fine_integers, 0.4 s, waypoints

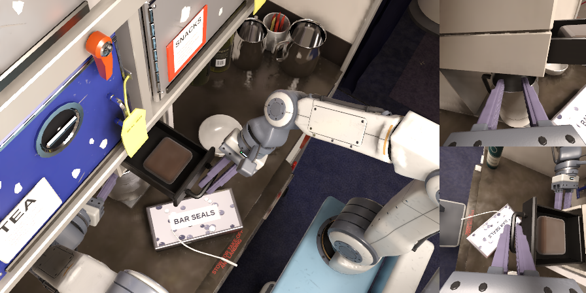R 584 -85 239, 30 50 -81, 94 0 35, 9. L 799 -15 171, 25 -91 -34, -96 -26 0, 33. Camera 420 212 1081, 21 -41 -89, -83 -55 6
58436,-8527,23882,-19400,-21282,-9105,941,79908,-1540,17128,16841,-12892,11891,3298

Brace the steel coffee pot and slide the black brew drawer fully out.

58308,-8686,24143,-19402,-21280,-9104,2241,79864,-1574,16918,16870,-12889,11806,3297
